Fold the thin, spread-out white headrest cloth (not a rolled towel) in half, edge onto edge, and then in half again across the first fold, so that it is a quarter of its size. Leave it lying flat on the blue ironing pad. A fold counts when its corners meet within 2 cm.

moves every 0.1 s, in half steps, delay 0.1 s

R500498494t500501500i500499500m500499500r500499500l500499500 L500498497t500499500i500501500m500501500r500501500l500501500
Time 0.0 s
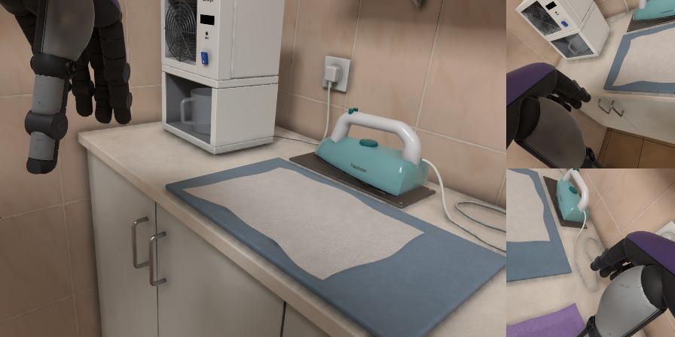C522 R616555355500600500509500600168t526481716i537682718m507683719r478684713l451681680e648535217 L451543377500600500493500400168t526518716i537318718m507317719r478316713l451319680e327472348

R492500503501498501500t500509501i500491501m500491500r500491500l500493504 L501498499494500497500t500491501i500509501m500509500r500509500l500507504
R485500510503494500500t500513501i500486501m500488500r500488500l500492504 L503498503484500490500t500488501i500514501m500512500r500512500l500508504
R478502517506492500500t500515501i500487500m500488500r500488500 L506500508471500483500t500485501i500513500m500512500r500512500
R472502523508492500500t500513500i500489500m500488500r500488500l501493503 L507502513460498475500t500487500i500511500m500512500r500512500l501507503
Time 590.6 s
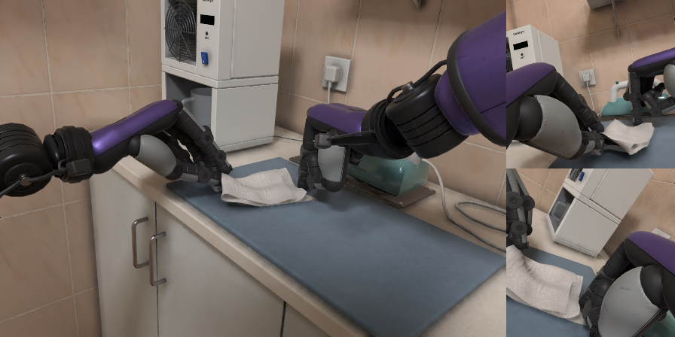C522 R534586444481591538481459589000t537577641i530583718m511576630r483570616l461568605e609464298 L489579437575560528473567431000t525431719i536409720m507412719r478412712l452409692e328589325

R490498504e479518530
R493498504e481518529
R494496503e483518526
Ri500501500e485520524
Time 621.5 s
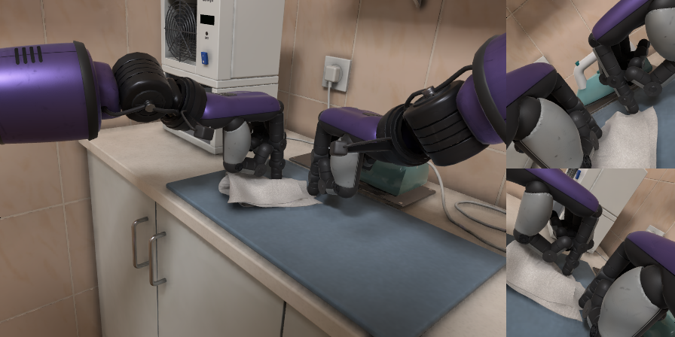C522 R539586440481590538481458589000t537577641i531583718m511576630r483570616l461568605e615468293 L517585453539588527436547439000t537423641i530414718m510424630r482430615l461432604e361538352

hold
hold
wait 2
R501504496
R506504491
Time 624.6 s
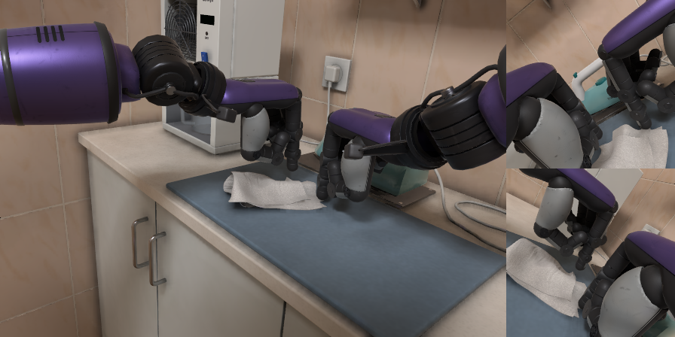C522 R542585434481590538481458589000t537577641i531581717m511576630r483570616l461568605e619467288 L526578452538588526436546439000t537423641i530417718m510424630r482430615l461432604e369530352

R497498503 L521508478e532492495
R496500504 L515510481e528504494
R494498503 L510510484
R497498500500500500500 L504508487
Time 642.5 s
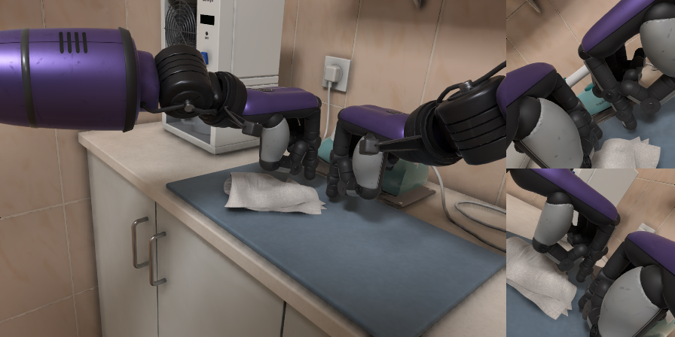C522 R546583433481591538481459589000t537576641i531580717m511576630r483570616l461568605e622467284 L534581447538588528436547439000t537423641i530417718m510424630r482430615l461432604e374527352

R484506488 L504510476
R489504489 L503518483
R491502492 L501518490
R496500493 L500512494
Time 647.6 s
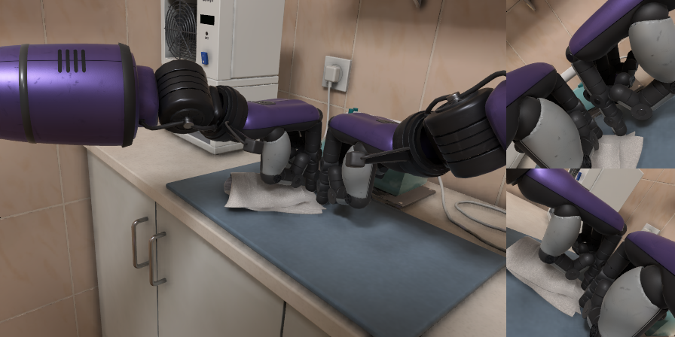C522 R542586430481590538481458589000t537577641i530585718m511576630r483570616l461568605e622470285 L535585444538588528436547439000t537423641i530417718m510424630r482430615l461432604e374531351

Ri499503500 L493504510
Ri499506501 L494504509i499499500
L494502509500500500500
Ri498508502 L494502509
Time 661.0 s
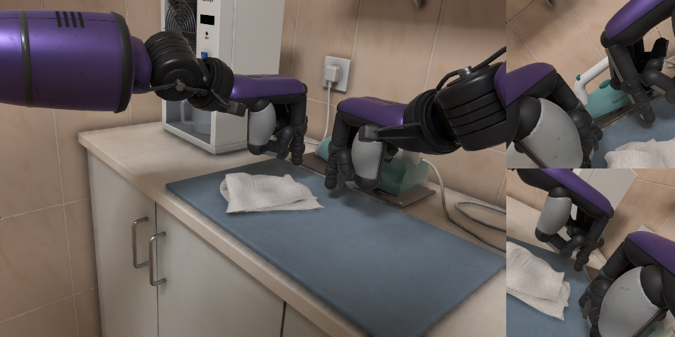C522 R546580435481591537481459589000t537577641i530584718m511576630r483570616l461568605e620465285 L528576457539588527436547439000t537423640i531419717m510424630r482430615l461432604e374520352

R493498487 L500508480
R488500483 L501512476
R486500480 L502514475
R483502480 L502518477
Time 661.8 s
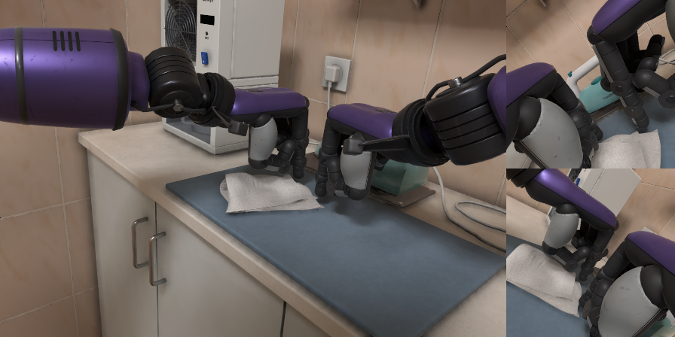C522 R540582429481590539481458589000t537577641i530584718m511576630r483570616l461568605e622466283 L529582452539588528436547439000t537423640i531419717m510424630r482430615l461432604e371525352

R486510489 L498510490
R490510490 L498510490
R494506492
R497502494 L498504493
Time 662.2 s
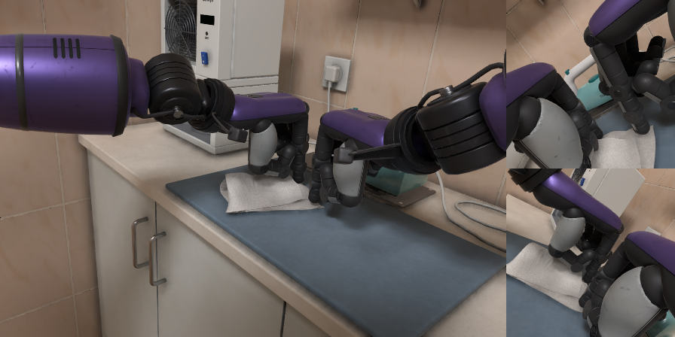C522 R537584427481590538481458589000t537577641i530584718m511576630r483570616l461568605e622468284 L529584451539588527436547439000t537423640i531419717m510424630r482430615l461432604e371527352

L498500493
hold
hold
L498500493
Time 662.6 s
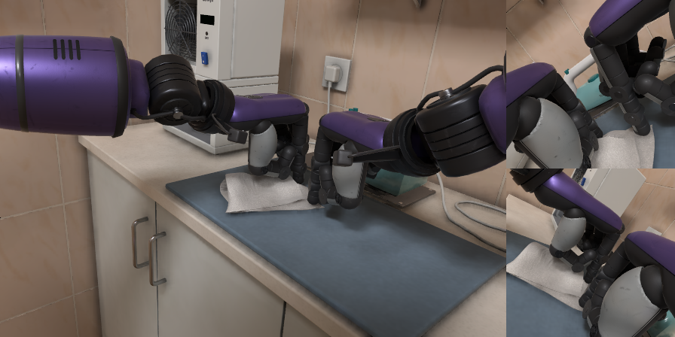C522 R537585427481590538481459589000t537577641i530584718m511576630r483570616l461568605e622469284 L529585451539588527436547439000t537423640i531419717m510424630r482430615l461432604e371527352

L498502493
L498506493
L498508493
L498508493
L498508493
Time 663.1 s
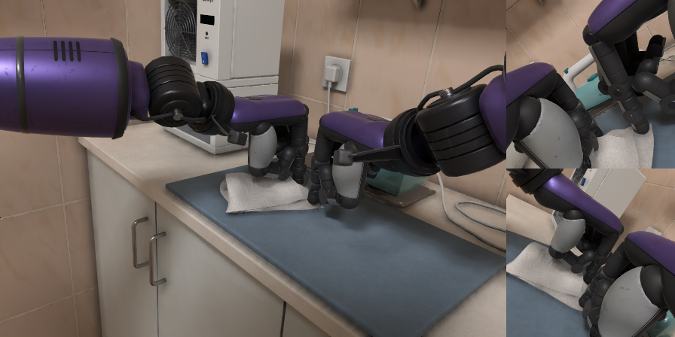C522 R537585427481590538481459589000t537577641i530584718m511576630r483570616l461568605e622468284 L529585451539588527436547439000t537423640i531419717m510424630r482430615l461432604e371527352

Li499496501
Li499495502
hold
Li499494502
hold
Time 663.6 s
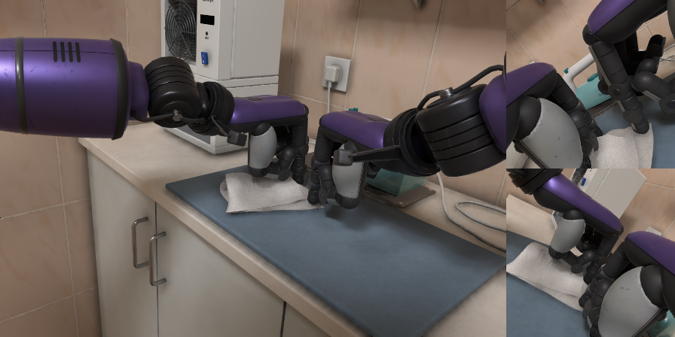C522 R537585427481590538481458589000t537577641i530584718m511576630r483570616l461568605e622469284 L529586451539588527436547439000t537423640i530418717m510424630r482430615l461432604e371527352

hold
hold
hold
Li500499500
L498506493i500499500
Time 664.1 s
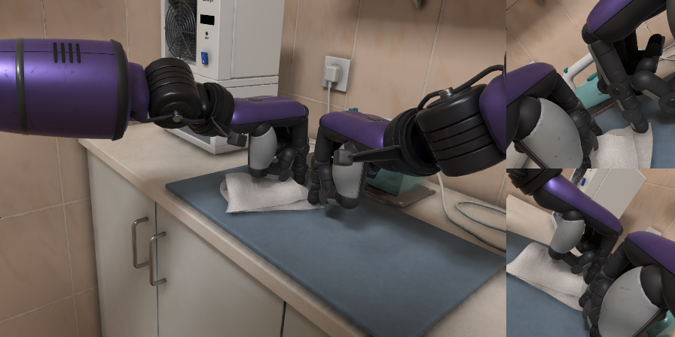C522 R537585427481590538481458589000t537577641i530584718m511576630r483570616l461568605e622468284 L529586451539588527436547439000t537423640i530414719m510424630r482430615l461432604e371528352

Li500499500
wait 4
L498508493
hold
L498506493
hold
L498508493
hold
hold
Li499497501
hold
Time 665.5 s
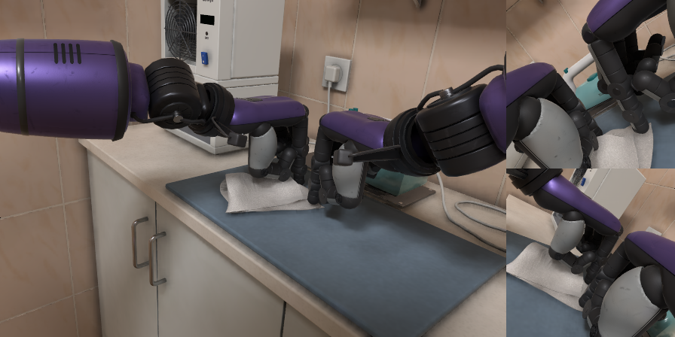C522 R537585427481590538481458589000t537577641i530584718m511576630r483570616l461568605e622468284 L530586451539588527436547439000t537423640i530416718m510424630r482430615l461432604e372528352

Li499498500
hold
Li500499500
Li499497501
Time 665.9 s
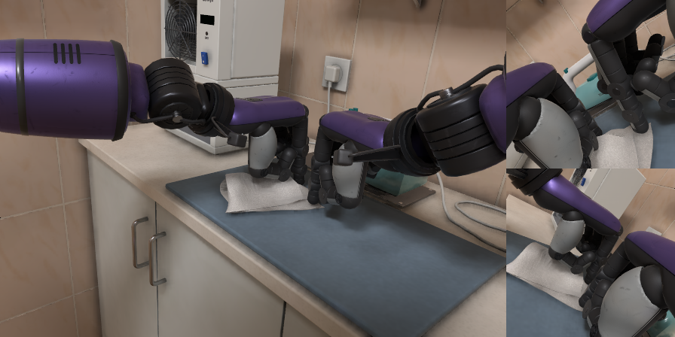C522 R537585427481590538481458589000t537577641i530584718m511576630r483570616l461568605e622468284 L530586451539588527436547439000t537423640i530416718m510424630r482430615l461432604e372528352

R499500499
Li499498500
hold
hold
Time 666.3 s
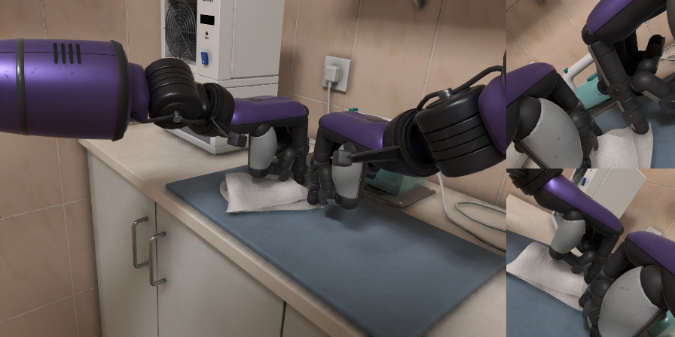C522 R537585427481590538481459589000t537577641i530584718m511576630r483570616l461568605e622469284 L529586451539588527436547439000t537423640i530416718m510424630r482430615l461432604e372528352

R500500497 Li499496501
Li499495501
Li499494501
Li498493502
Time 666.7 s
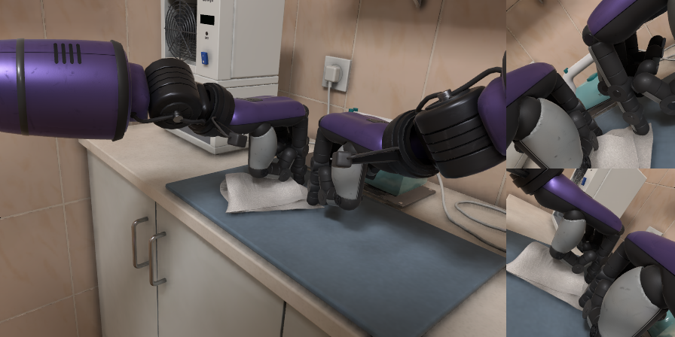C522 R537585427481590538481458589000t537577641i530584718m511576630r483570616l461568605e622469284 L530586451539588527436547439000t537423640i530416718m510424630r482430615l461432604e372528352

hold
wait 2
R501500499
hold
hold
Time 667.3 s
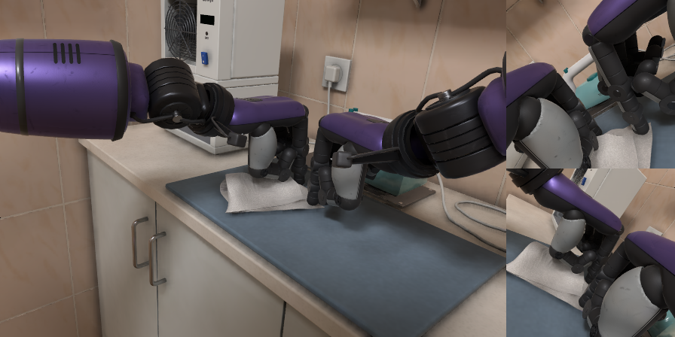C522 R537585427481590538481459589000t537577641i530584718m511576630r483570616l461568605e622469284 L529586451539588527436547439000t537423640i530415718m510424630r482430615l461432604e371528352

hold
R500500497
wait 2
Ri500499500
Li499494501
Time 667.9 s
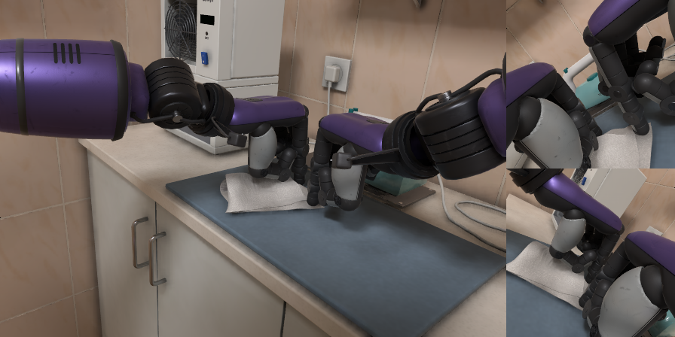C522 R537586426481590538481458589000t537577641i530584718m511576630r483570616l461568605e622469284 L529586451539588527436547439000t537423640i530415718m510424630r482430615l461432604e371528352

hold
hold
Ri499502501 Li498492502
R496500496 Li498491502
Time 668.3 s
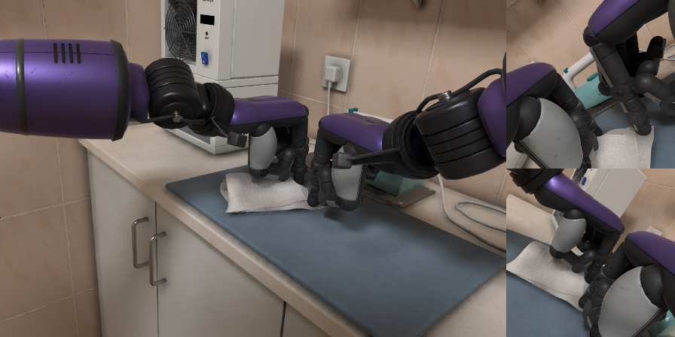C522 R537586427481590538481458589000t537577641i531582717m511576630r483570616l461568605e622469284 L529586451539588527436547439000t537423640i530415718m510424630r482430615l461432604e372528352

R490500493i499502501
R487500493 Li498491502
R487500493
R487500493 Li498490502
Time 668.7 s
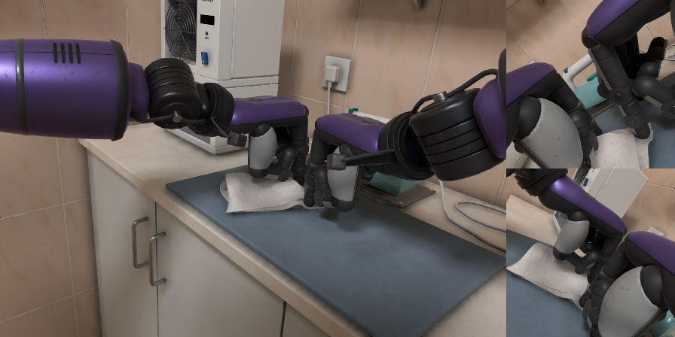C522 R535586426481590538481458589000t537577641i530584718m511576630r483570616l461568605e622469285 L529586451539588527436547439000t537423640i530415718m510424630r482430615l461432604e372528352

R487500493
R491502494 Li498489502
hold
R500500497
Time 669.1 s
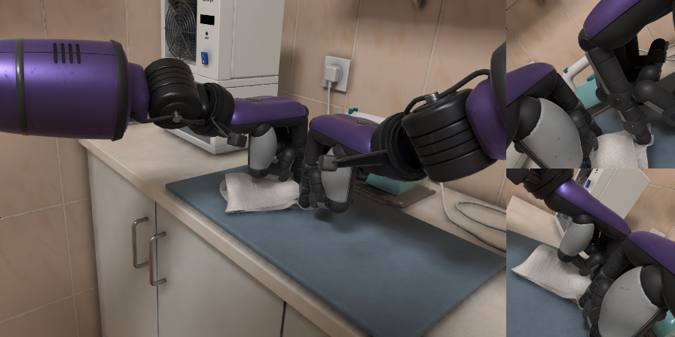C522 R533586425481590538481458589000t537577641i530584718m511576630r483570616l461568605e621469286 L529586451539588527436547439000t537423640i530413719m510424630r482430615l461432604e372528352

Li498490502
R499498499 Li498491502
R501492499
R501484499
R507478504
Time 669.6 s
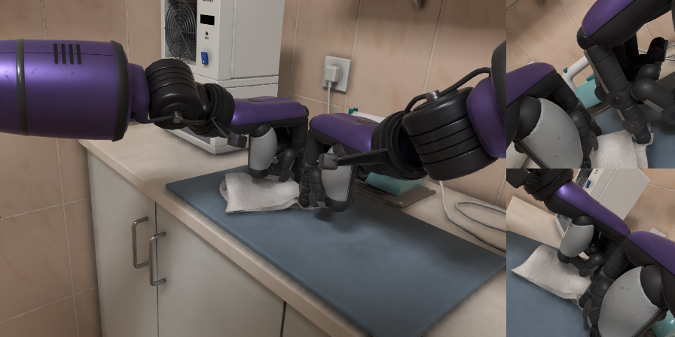C522 R533585425481590538481458589000t537577641i530583718m511576630r483570616l461568605e621469286 L530586451539588527436547439000t537423640i529412719m510424630r482430615l461432604e372528352

R516478512499500499500i500501500 Li498493501
R523484519
R524490521
R526494522
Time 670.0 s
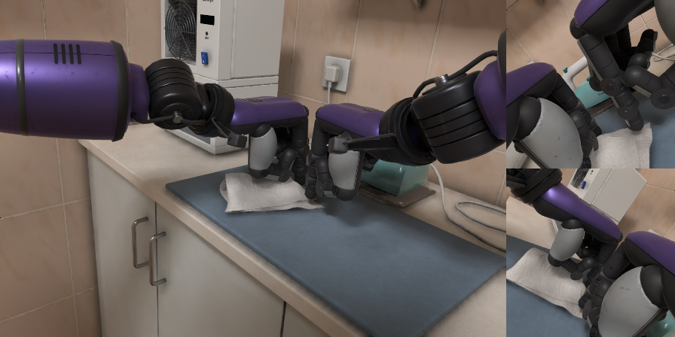C522 R536582428481591537481459589000t537576641i531581717m511576630r483570616l461568605e620465285 L530586451539588527436547439000t537423640i529412719m510424630r482430615l461432604e372528352

R526496522501500499500i499503501
R523498519
R519498518
R516498515 Li499493501
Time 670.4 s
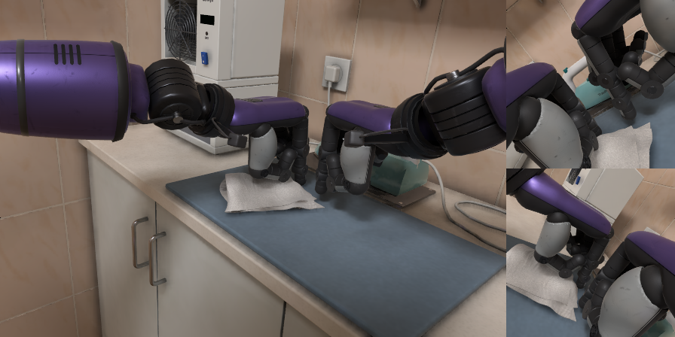C522 R541581433481591537480460589000t537576641i530582717m511576630r483570616l461568605e620466286 L530586451539588527436547439000t537423640i529412719m510424630r482430615l461432604e372528352

R512500514
hold
hold
hold
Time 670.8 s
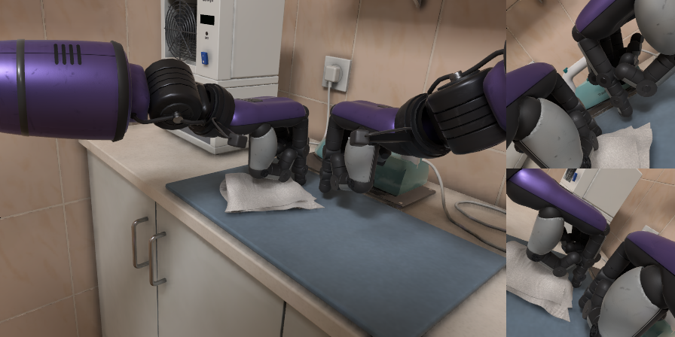C522 R543582435481591537480460589000t537577641i530582717m511576630r483570616l461568605e620467287 L530586451539588527436547439000t537423640i529413719m510424630r482430615l461432604e372528352

R501496499
Li499494501
hold
L498492493
L497476494
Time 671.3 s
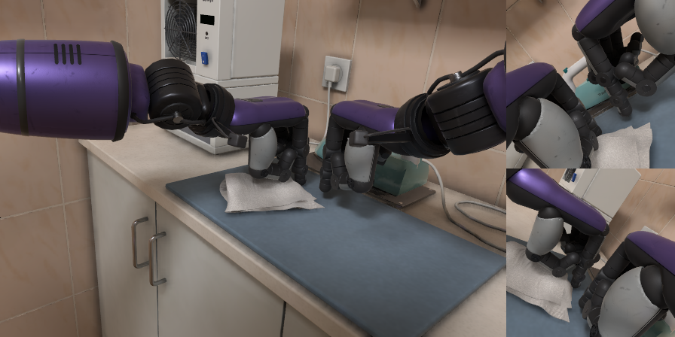C522 R543582436482591538480459589000t537577641i530582717m511576630r483570616l461568605e620467286 L530586451539588527436547439000t537423640i529413719m510424630r482430615l461432604e372528352

L491454492i499495501
L481436485i500499500
L470436474500498503500i500500501
L458452462i500499501
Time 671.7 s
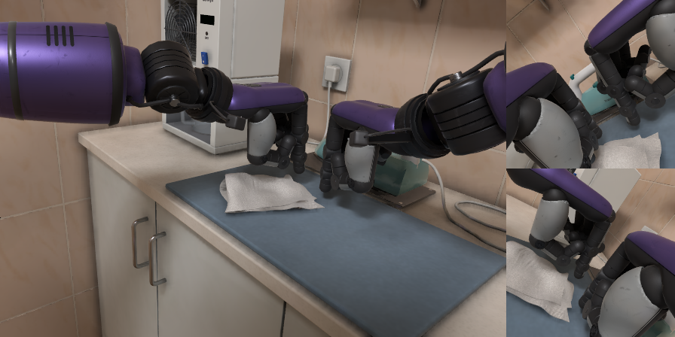C522 R543582436481591537480459589000t537577641i530582717m511576630r483570616l461568605e620467286 L528577451539588528437548439000t537423640i530416718m510424630r482430615l461432604e368523353

L450474451
L444488449i499497501
L441496443
L443502441i500501500
